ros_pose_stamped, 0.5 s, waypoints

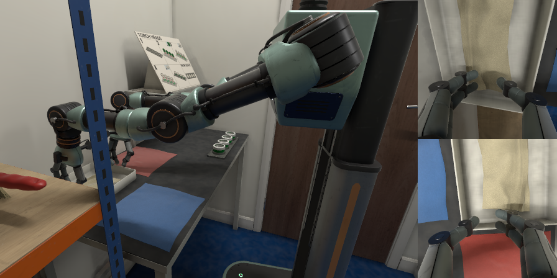R 654 -34 825, 4 22 -97, 98 -20 -1, 26, tips 0 -22 145, 12 21 147, -12 21 147. L 712 151 825, 21 -5 -98, -95 21 -21, 31, tips 0 24 146, 12 -23 147, -12 -23 147. Base. Camera 183 681 1216, 16 -93 -34, -98 -18 3
right_pose: {position: {x: 0.6539, y: -0.0342, z: 0.8251}, orientation: {x: -0.769, y: -0.629, z: -0.086, w: 0.076}}
right_gripper: {position: 0.0262}
right_thumb: {thumb_x: 0.0000, thumb_y: -0.0222, thumb_z: 0.1453}
right_index: {index_x: 0.0115, index_y: 0.0215, index_z: 0.1467}
right_middle: {middle_x: -0.0115, middle_y: 0.0207, middle_z: 0.1469}
left_pose: {position: {x: 0.7122, y: 0.1511, z: 0.8254}, orientation: {x: -0.621, y: 0.776, z: -0.084, w: 0.068}}
left_gripper: {position: 0.0305}
left_thumb: {thumb_x: 0.0000, thumb_y: 0.0243, thumb_z: 0.1458}
left_index: {index_x: 0.0115, index_y: -0.0233, index_z: 0.1468}
left_middle: {middle_x: -0.0115, middle_y: -0.0234, middle_z: 0.1468}
base: {forward: 0.0000, left: 0.0000, turn_left: 0.000}

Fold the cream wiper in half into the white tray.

right_pose: {position: {x: 0.6565, y: -0.0341, z: 0.8226}, orientation: {x: -0.769, y: -0.629, z: -0.084, w: 0.077}}
right_gripper: {position: 0.0270}
right_thumb: {thumb_x: 0.0000, thumb_y: -0.0224, thumb_z: 0.1453}
right_index: {index_x: 0.0115, index_y: 0.0221, index_z: 0.1464}
right_middle: {middle_x: -0.0115, middle_y: 0.0211, middle_z: 0.1470}
left_pose: {position: {x: 0.7148, y: 0.1515, z: 0.8227}, orientation: {x: -0.621, y: 0.776, z: -0.088, w: 0.071}}
left_gripper: {position: 0.0306}
left_thumb: {thumb_x: 0.0000, thumb_y: 0.0249, thumb_z: 0.1458}
left_index: {index_x: 0.0115, index_y: -0.0232, index_z: 0.1468}
left_middle: {middle_x: -0.0115, middle_y: -0.0243, middle_z: 0.1469}
base: {forward: 0.0023, left: -0.0004, turn_left: 0.000}
